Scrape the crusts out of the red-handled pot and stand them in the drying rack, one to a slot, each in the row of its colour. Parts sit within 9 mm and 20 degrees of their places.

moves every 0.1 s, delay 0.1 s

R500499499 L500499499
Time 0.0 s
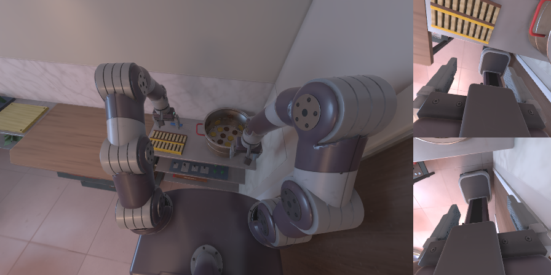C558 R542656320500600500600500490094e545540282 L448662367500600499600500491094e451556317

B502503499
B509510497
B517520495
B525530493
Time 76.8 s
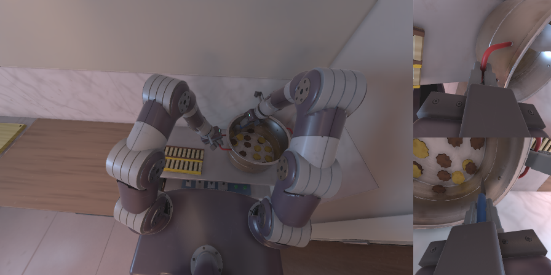C558 R549652364470592524411483457017e557550302 L518672346550587506586450509009e476561312

R504501500510473490500
R504501500510473490500
R505502500510472490500
R505502500509472489500
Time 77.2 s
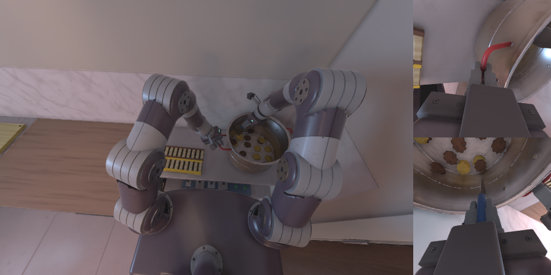C558 R551653365474593526436504423017e557550301 L518672346550587506586450509009e476561312

R505502500508472489500
R505502500508472489500
R505503500508472489500
R506503500508472489500
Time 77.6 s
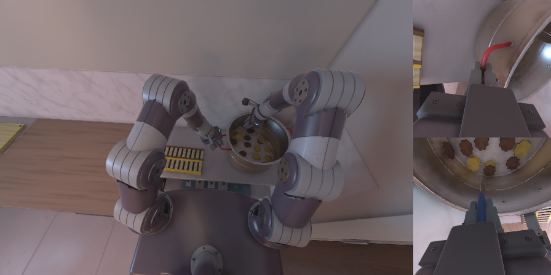C558 R553654365478594528476522406017e557551302 L518672346550586506586450509009e476561312

R506503500508472489500
R506504500507472488500
R506504501507472488500
R506504501507472488500
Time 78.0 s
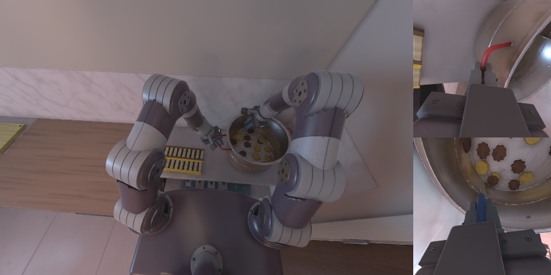C558 R556657366482594529521533408017e557552302 L518672346550587506586450509009e476561312

R507504501507472488500
R507504501506472488500
R506504501505472487500
R506504501505472487500
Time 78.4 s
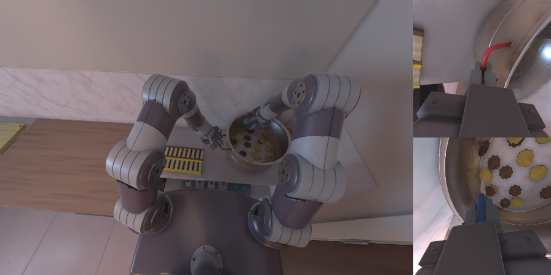C558 R559659367486594531563533429017e557553303 L518672346550586506586450509009e476561312

R507504501505472487500
R508505501505472487500
R507505502505472487500
R507504502504472487500
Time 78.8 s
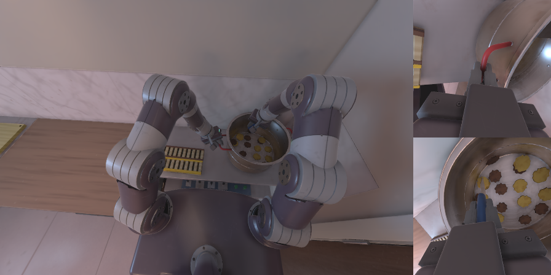C558 R563662368492594533593519470017e558555304 L518672346550586506586450509009e476561312

R507504502504472486500
R507505501503472486500
R507504502503473486500
R507504502503473486500
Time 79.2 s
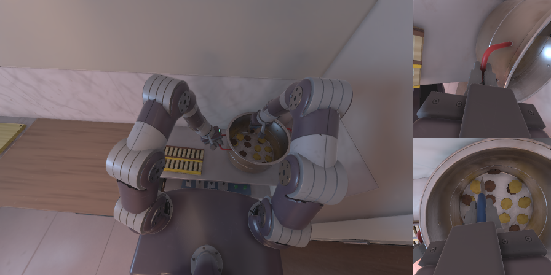C558 R566664370497594535599499512017e558557305 L518672346550586506586450509009e476561312

R506504502503472485500
R506503503502472485500
R506503503501473485500
R506503503501473485500
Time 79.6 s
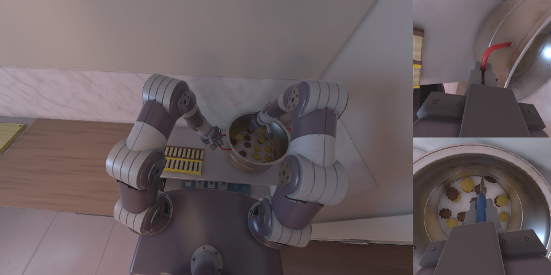C558 R568666371501593537586480547017e558559306 L518672346550586506586450509009e476561312

R506502503501473485500
R506502503501473485500
R505501503500474485500
R503500502500475485500
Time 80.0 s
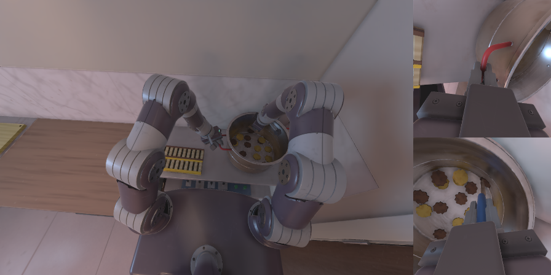C558 R571667373507592539554464576017e558561307 L518672346550586506586450509009e476561312

R502500502500477486500
R502500503499483490500
R502499503499489493500
R502499506500494496500
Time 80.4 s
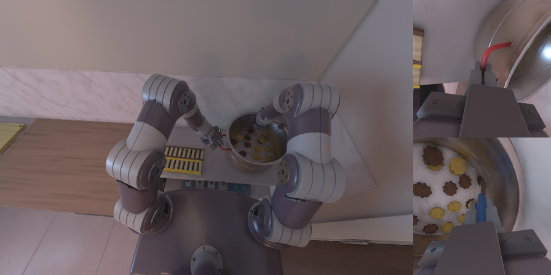C558 R572668374511591540521458588017e557562308 L518672346550586506586450509009e476561312

R501498508
R500499505
hold
hold
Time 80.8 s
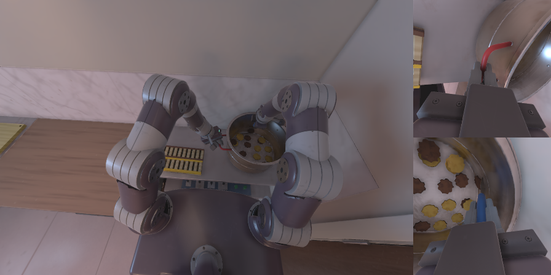C558 R573668377512591540517459589017e557563309 L518672346550586506586450509009e476561312

hold
R500499501
R500501501
R500503501
R500504501
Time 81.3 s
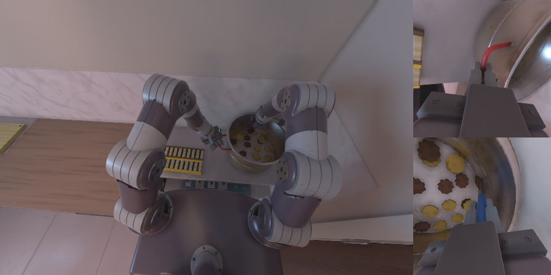C558 R573669377512591539517459590017e557563310 L518672346550586506586450509009e476561312

R500504501
R500504501
R500504501
R500504501
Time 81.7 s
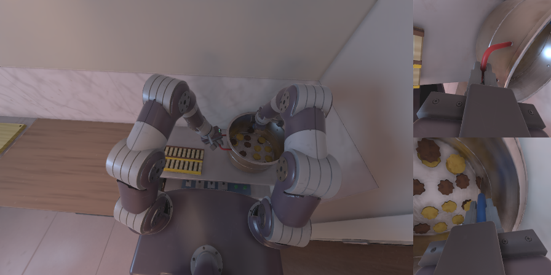C558 R573671377512591539517459590017e557565311 L518672346550586506586450510009e476561312

R500504501
R500499500500500500500 L499499499500500500500
R500498500500500500500
hold
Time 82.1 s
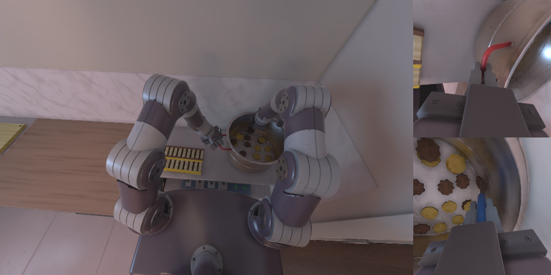C558 R573672377512591539517459590017e557565311 L518672346550586506586450510009e476561312

hold
hold
hold
R499499497502500500500
R498499494
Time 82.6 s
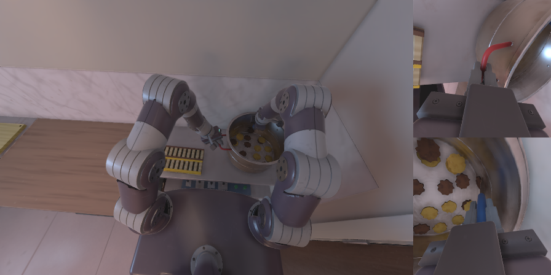C558 R573672377512591540517459589017e557565310 L518672346550587506586450510009e476561312

R498499491
R498499490
R498499493
hold
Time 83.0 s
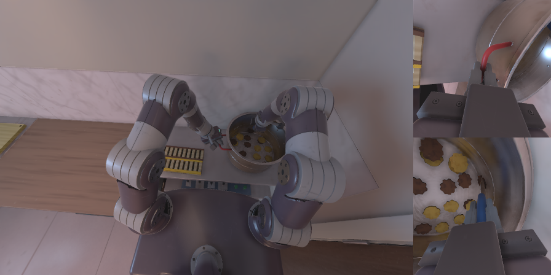C558 R572672374512590541517457589017e557564308 L518672346550587506586450510009e476561312

hold
L500499499
R500498499
R500496502
R500494504
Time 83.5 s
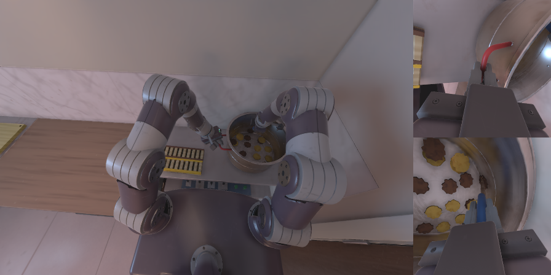C558 R572671374512590541517458589017e557564308 L518672346550587506586450510009e476561312

R501496506
R501499506
R501502504
R500503500
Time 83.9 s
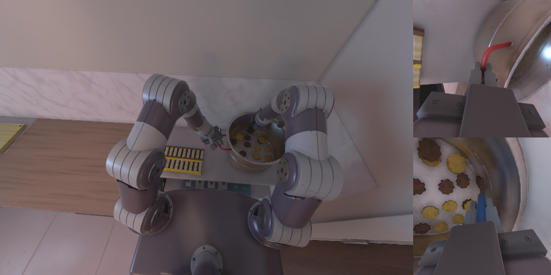C558 R573671377512591541517458589017e557565310 L518672346550587506586450510009e476561312

R499503499
R499502499
hold
hold
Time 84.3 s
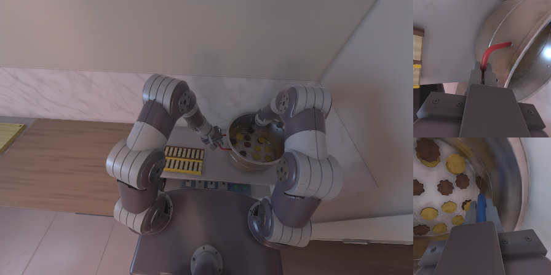C558 R573672377512590541517457589017e557566310 L518672346550587506586450510009e476561313

R499502498
R499503496
R499503494
R498503492
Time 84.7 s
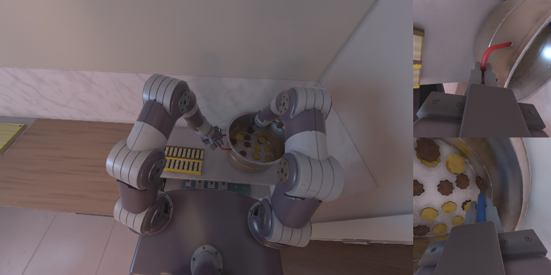C558 R573673376512590541517457589017e557566310 L518672346550587506586450510009e476561312

R498501493
R498499492
R499500491
R499500491
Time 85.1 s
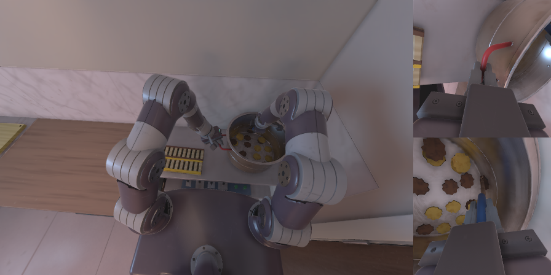C558 R572673373512590541517457589017e557566307 L518672346550587506586450510009e476561312

R498500492
R498500493
R499500495
hold
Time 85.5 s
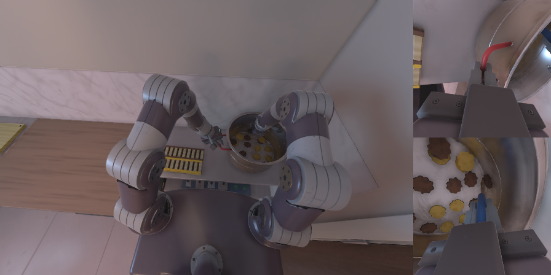C558 R572674370512590541517457589017e557566305 L518672346550587506586450510009e476561312

hold
R500506502
R501512506
R501514507
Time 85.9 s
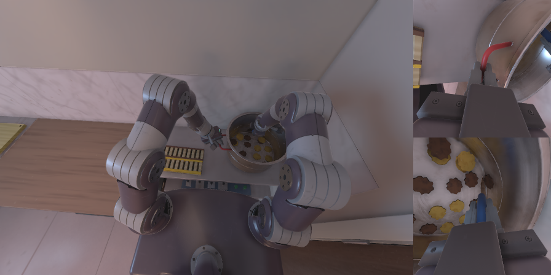C558 R572677372512591541517458589017e557569307 L518672346550587506586450510009e476561312

R501513506500500500500
R500509505
R500505504
R500501506
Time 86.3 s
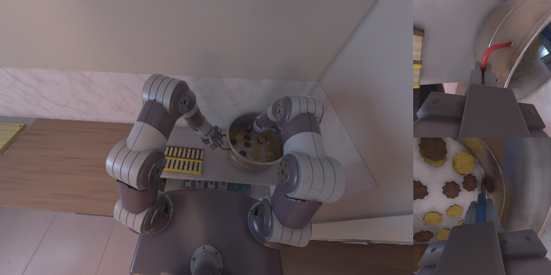C558 R572682374512591540517458589017e557573310 L518672346550587506586450510009e476561312

R501500507
hold
hold
R500498501
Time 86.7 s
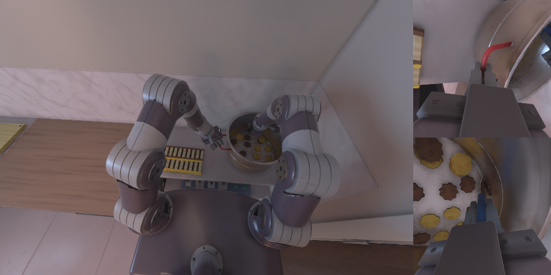C558 R572682376512591540517458589017e558573312 L518672346550587506586450510009e476561312

hold
hold
R499497495
R498495489
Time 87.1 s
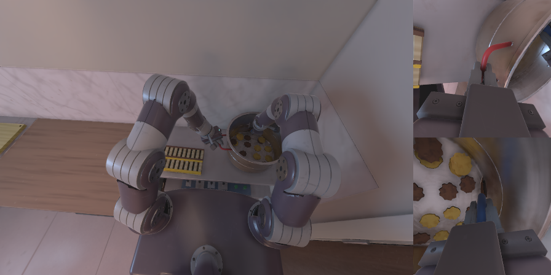C558 R572682376512591540517458589017e558573311 L518672346550587506586450510009e476561312

R497495484
R497497481
R497497480
R497497482 L499499498500500500521
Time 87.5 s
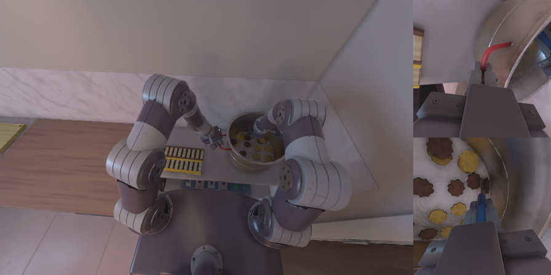C558 R571680369512590541517458589017e557571305 L518672346550587506586450510009e476561312

R497498488
hold
hold
R500499500500501501500 L499498500
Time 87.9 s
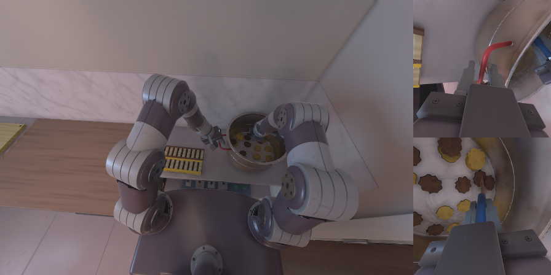C558 R571680366512591541517458589017e556571303 L518672346550587506586450510030e476561312

R499495499501503504500 L497492499499498498500
R498491498501506507500 L494485498498495497500
R497490497501509510500 L495485498496492495500
R496492497501510511500 L497487499495489494500
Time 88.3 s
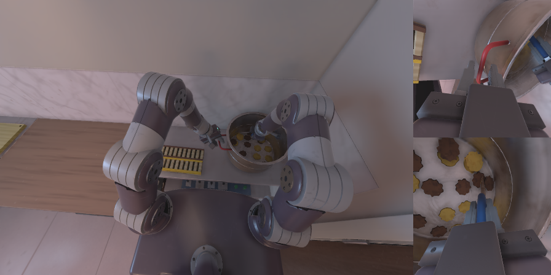C558 R570677366506591541529459586017e559564308 L517667346553584507583447518030e473558311

R496494497501510512500 L499490500494488493500
R494490496500513515500 L502486499493486491500
R491484492500517520500 L505479499490482488500
R489479488499520523500 L511476499487480485512
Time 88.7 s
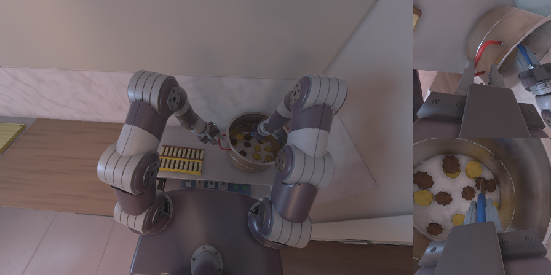C558 R567673363494591541554468578017e563558310 L518660346562578510568440542030e470555308

R487476486497521525500 L518477500486480484500
R486476485495521525500 L525479501485480483500
R486474485495521525500 L530480502484481483500
R486473485494520525500 L533482502484483483500
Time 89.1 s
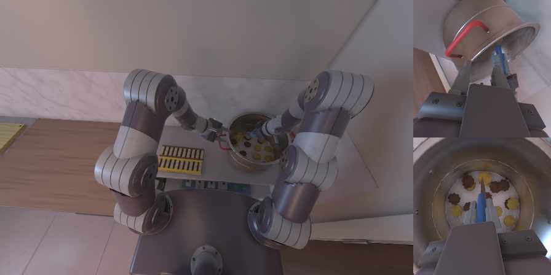C558 R562663357474587542582498557017e565551303 L528651347575564515536441572042e472554307

R486471484492520524500 L535484501485485483500
R486470484491519523500 L531487501487489485500
R486471485491517523500 L523491501491492489500
R487475487492514520500 L514495500495495493500
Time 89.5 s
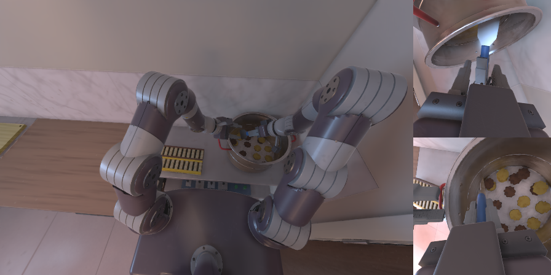C558 R555652350456580541589534529017e566546295 L541646348584551518510452587042e477556307

R490481491494510514500 L506498499
R494488495497506508500
R498493498499503503500
R499497500
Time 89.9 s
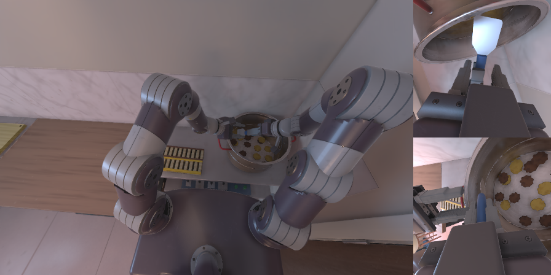C558 R553647347449576541586548518017e566544291 L543646348585549519507453588042e478557308

hold
hold
L505503500
L510506501
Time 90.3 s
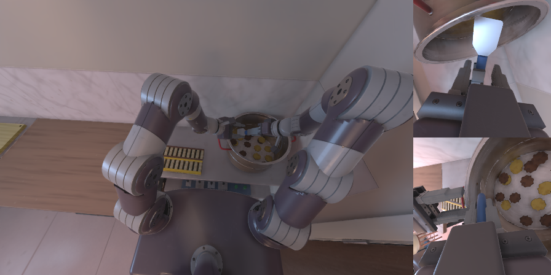C558 R553647348449576541586548518017e566544292 L544646348585549519508453588042e478558308

L514508502499501499500
L516509502
L515508502
L512507501
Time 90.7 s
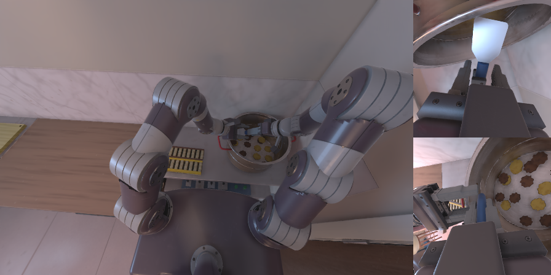C558 R553647348449576541586548517017e566544291 L551650350586548517508454588042e483562310

hold
L501500499
L499499499
L499499499500500500460
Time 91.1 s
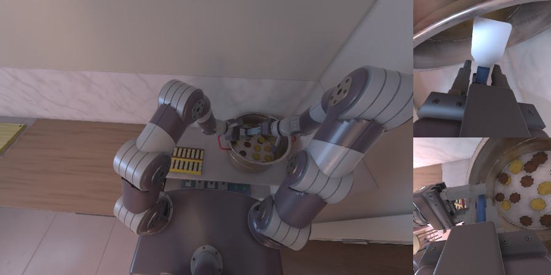C558 R553647348449576541586548518017e566544291 L552652350586548518508454588039e484563311

L499499499500500500460
L499499498500500500475
hold
L499500498
hold
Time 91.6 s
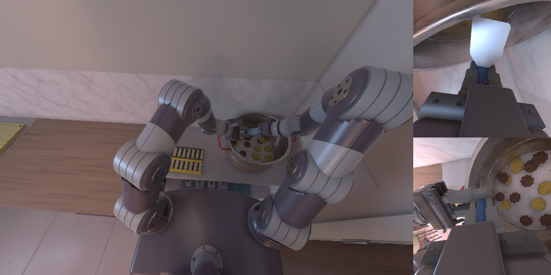C558 R553647347449576541586548518017e566544291 L552651350586548518507454588022e484563311

hold
R499498500500500500520
hold
hold
hold
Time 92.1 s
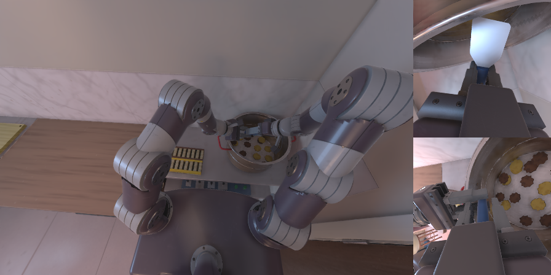C558 R553647348449576541586548518037e566544291 L552652350586548518508454588022e484564311

R502495497
R507488493
R512480488
R517473485
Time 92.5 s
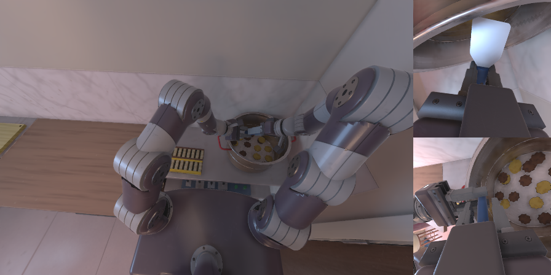C558 R556642345449576541586548518037e566541286 L552652350586548518508454588022e484564310

R517472485 L498498499503501501500
R514477487 L498497499507504502500
R509484492 L497496500511507504500
R504493496 L495494501517510507500
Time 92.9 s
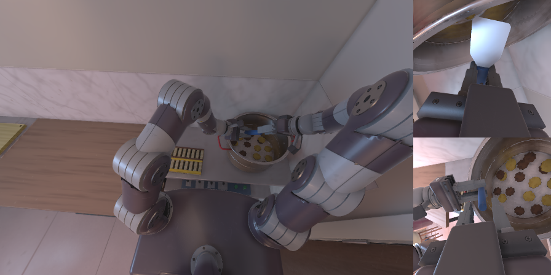C558 R562633340449576541586548517037e565537278 L552651350585550517515446583022e484563310

L493493501521513509500
L491493500523516511500
L490493501523517511500
L488494501523517511500
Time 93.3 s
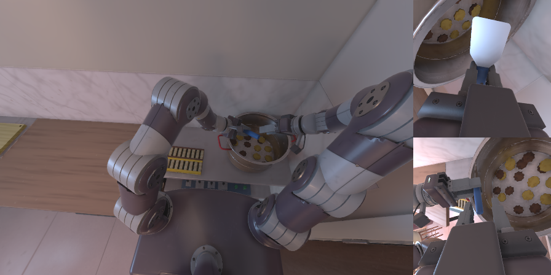C558 R563632340449576541586548518037e565537278 L549648351581556516540426554022e481559307

L486494501523517511500
L485495501522518512500
L483497502521519512500
L480497503521520512500
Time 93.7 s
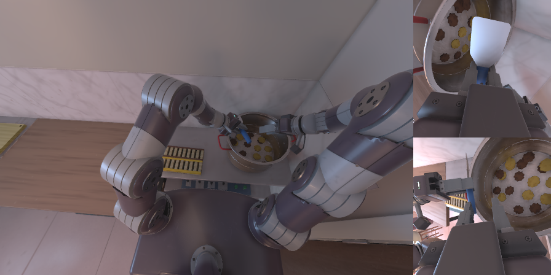C558 R563632340449576541586548518037e565537278 L543647352575564515563423514022e478555305

L477499504520520512500
L475500504519520513500
L473503505518521513500
L471505506518522513500
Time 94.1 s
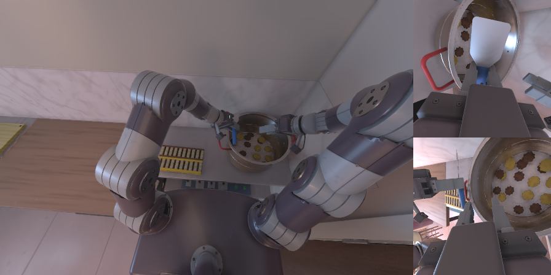C558 R563632340449576541586548518037e565537278 L532647354567573513573438471022e474553305

L467508508517522514500
L464511509515522515500
L462515511514523515500
L460520513513524515500
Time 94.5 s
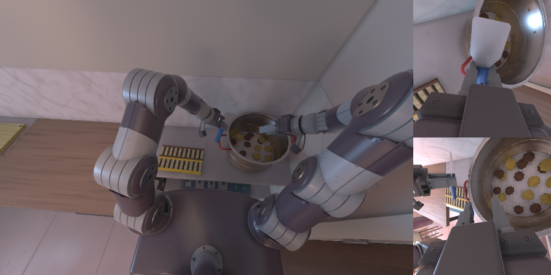C558 R563632340449576541586548518037e565537278 L517652358555583511566465434022e470554307

L458524515512524515500
L457529517510523516500
L459533518508522516500
R499499499 L461536519507522515500
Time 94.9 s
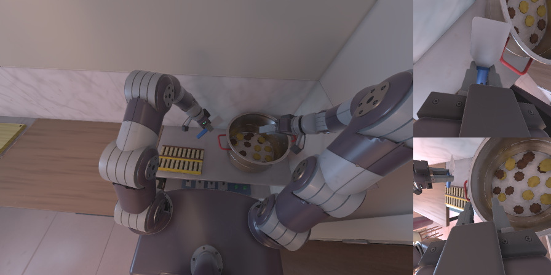C558 R563632340449576541586548518037e565537278 L500664366539592507542489410022e466560316

L464538519505521515500
L468541519504519515500
L472544518503518515500
L476546516501519515500
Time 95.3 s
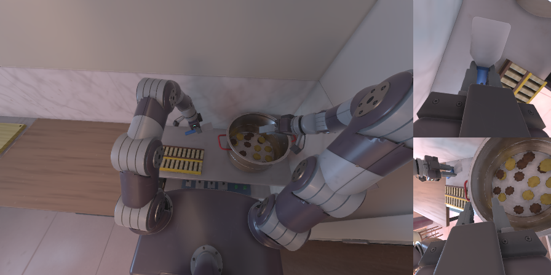C558 R563632340449576541586548518037e565537278 L486682375520598504514501401022e466574327

L481544512500518514500
L486540508500516514500
L492532504500512511500
L497523501500506506500
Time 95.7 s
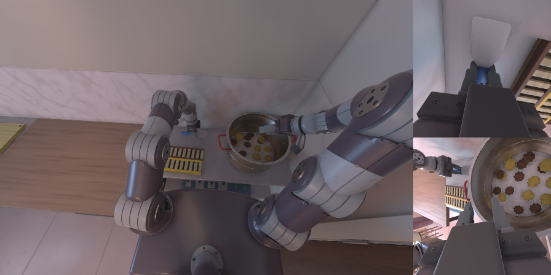C558 R563632339449576541586548517037e565537277 L479699379502600500489500401022e469590333

L499517499
L500513498
L500508498
hold
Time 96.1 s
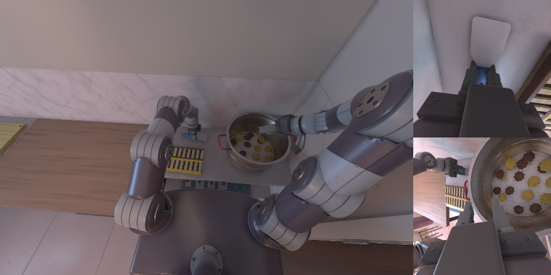C558 R563632340449576541586548518037e565537277 L479705379500600500487500401022e470595335

L500500499500500500515
hold
hold
hold
